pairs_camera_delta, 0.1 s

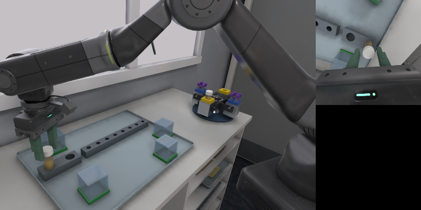R -296 120 538, -8 91 42, -20 39 -90, 43. Base. Camera 1264, 8 -90 -42

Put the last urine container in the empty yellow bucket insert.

position x=+0 y=+0 z=+0 rotation rx=+0.0 ry=+0.0 rz=-0.1 grip=-5 | base forward=+0 left=+0 turn_left=+0.0
